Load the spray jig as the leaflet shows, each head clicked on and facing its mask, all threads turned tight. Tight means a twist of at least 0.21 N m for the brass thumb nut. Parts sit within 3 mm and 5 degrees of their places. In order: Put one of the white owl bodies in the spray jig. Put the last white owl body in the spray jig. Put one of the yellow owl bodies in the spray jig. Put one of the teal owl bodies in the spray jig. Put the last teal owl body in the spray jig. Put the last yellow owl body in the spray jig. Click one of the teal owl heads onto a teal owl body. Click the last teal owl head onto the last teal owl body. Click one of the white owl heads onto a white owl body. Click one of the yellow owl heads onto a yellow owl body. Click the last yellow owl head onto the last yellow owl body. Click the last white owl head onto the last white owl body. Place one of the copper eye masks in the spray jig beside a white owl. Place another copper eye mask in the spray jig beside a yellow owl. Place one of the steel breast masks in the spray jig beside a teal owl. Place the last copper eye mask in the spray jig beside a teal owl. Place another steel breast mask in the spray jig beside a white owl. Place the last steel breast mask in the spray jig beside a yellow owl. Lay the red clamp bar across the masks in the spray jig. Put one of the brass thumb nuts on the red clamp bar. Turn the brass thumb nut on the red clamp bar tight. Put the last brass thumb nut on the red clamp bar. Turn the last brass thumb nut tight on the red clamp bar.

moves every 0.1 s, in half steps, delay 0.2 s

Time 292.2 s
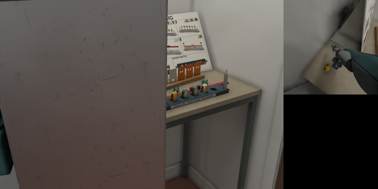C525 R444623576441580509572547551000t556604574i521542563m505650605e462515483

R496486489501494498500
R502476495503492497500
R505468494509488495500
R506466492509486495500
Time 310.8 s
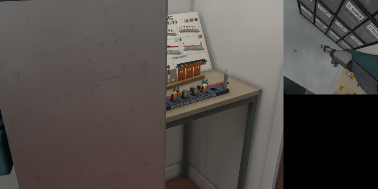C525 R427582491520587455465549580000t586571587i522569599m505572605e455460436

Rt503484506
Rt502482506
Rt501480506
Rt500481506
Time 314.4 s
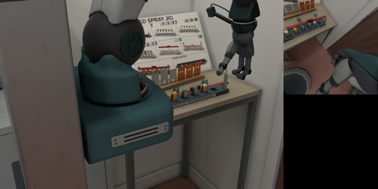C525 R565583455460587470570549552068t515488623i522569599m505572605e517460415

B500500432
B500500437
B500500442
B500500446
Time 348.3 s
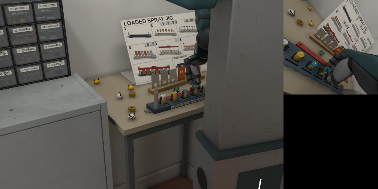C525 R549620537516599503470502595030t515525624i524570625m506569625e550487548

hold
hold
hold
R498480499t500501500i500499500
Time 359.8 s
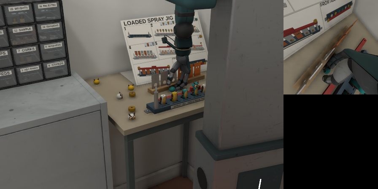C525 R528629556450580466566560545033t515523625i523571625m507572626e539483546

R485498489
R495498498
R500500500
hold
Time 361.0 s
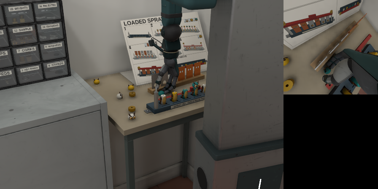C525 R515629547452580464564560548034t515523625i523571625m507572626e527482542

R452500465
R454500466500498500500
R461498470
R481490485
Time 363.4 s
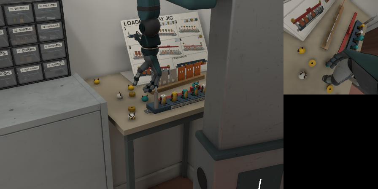C525 R496622533442580485577560520033t515523625i523571625m507572626e506475530

R501512498500470500500
R503504499500440500500
R503504497500418500500m500502500
R502502496500408500500i501501501
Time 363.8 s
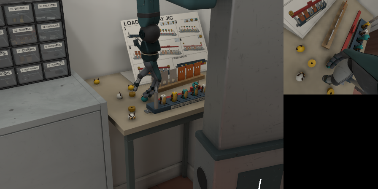C525 R496626533444580477574560530032t515523625i523570625m506569625e507478531

R502502495500404500500
R504502495500402500500m500503501
R506502496500402500500i500503501
R505502498498402499500m500503501
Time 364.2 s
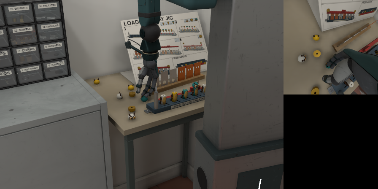C525 R497626531469580448540560569032t515523625i524569625m506570625e508478532

R505502498498402499500i500504501
R505502498500402500500i500505500
R507502499500404500500
R506502501500406500500i500505500
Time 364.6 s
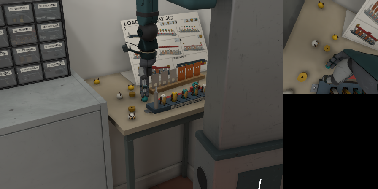C525 R500626530510580441487560579032t515523625i524569626m506570625e507479532

R504502502500408500500m501503501
R504502502500410500500i500505501
R504502502498416499500
R504502502498420499500
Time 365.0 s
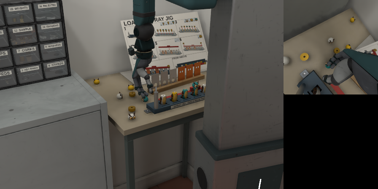C525 R502626531541580456445560559033t515523625i524570625m506571625e506479531

R504504502500416500500
R503504503500410500500
R503504503498412499500
R503504503498418499500i499505501
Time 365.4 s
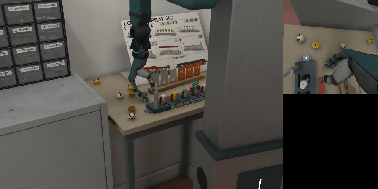C525 R503626533559580492421560512033t515523625i524570625m506571625e503479528

R501504503500418500500
R500504504500412500500i499506501m501502500
R500504504500408500500
R500504504500406500500i500506501
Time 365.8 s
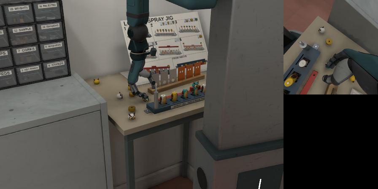C525 R503626535556580523426560471033t515523625i524570625m506571625e501479527

R498504504500412500500
R498500504500424500500i500507501
R497488503502462501500
R498476499505504504500
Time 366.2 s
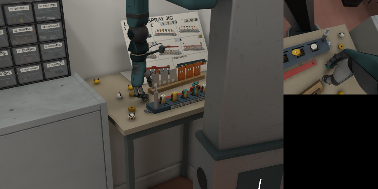C525 R501626537527580554463560430033t515523625i523570625m507571625e500478525

R497476497511548514500i500502501m500499501
R495484498514578522500i500496500m499498500
R495494498514594528500i500495499
R494500499510594533500i500495499
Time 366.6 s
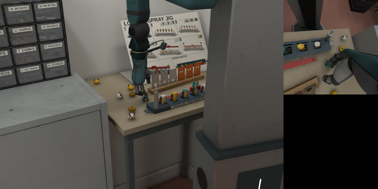C525 R501622537529578555451562438037t515523625i523577626m507573626e500474525

R495504498508594536500
R497506497504592539500
R499508497501592542500
R501508498499590546500
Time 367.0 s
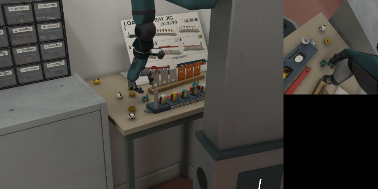C525 R500622536541584535412547490033t515523625i523571625m506571625e501475526

R503508499498588549500
R503508497495584550500
R505510498493576550500
R506508496493564545500
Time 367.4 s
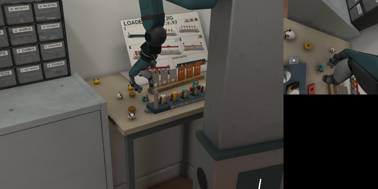C525 R500624535529595514412521542033t515523625i523571625m506571625e504479529

R503506497496538529500
hold
R500502500499502502500
R502500501500500500500
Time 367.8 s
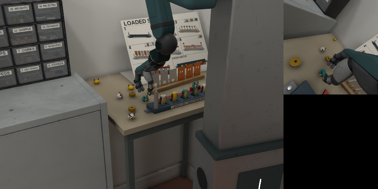C525 R499625534502600502436500577033t515523625i523571625m506571625e506487530

R502502501
R502516501
R500530500
R500534500
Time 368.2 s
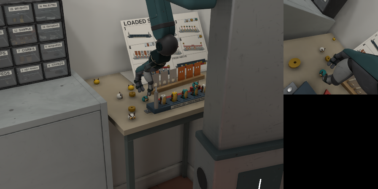C525 R500626534502600502437500577033t515523625i523571625m506571625e507488531

R500530500
R500518500
hold
hold
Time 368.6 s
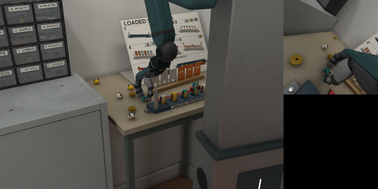C525 R499632534502600502436500577033t515523625i523571625m506571625e507494530

hold
Rt500505500i500495500m500495500
hold
Rt500505500i500495500m500495500
Rt500505500i500495500m500495500
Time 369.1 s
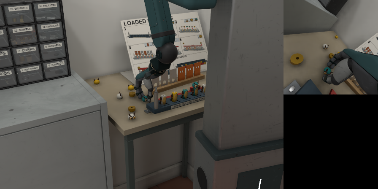C525 R499633534502600502436500577027t515526625i523567626m506568625e507494530

Rt500505500i500495500m500495500
Rt500500499i500499500m500495500
Rt500502499i500498499m500499499
Rt500507498i500496499m500498499
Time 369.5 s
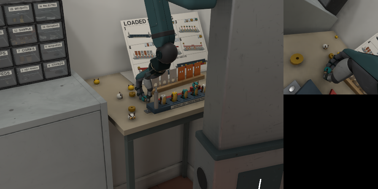C525 R499633534502600502436500577020t515528625i524564626m506563626e507494530

Rt501509498
Rt501507498i500497499
Rt501506499m500498499
Ri499496499
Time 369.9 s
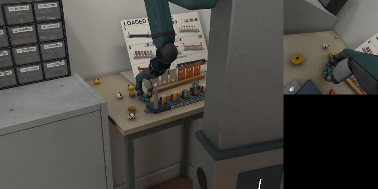C525 R499633534502600502436500577019t515529624i524564626m506563626e507494530

Rm500497499
hold
Rt501507499
hold
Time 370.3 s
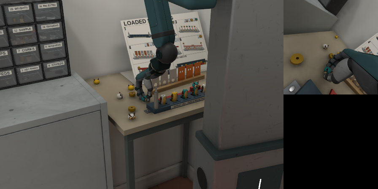C525 R499633534502600502436500577019t515529624i524564626m506563625e507494530

Rt501507498
hold
Rt501507498
Rt501512497i499494498m500495498
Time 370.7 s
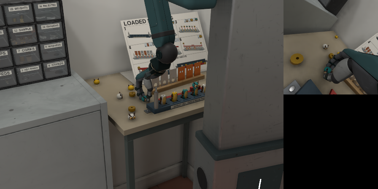C525 R499633534502600502436500577019t515529624i524564626m506563625e507494530

Rt502517495i499491497m500493497
Rm500492497
Rt502518495i498490497m499492497
R506492501500502500500
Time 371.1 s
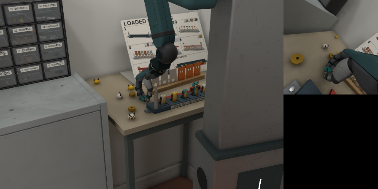C525 R499633534502600502436500577018t516530624i524563625m507562625e507494530

R518480499500504500500t502518494
R538464497500508500500
R567454497501514498500
R590448494501520498500
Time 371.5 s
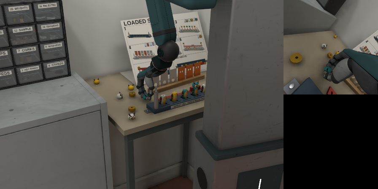C525 R503629534502600502439500579017t516530624i523564626m506562625e509491532

R601446494501524498500
R605454494501528498500
R610470494502532496500
R598488496502530496500
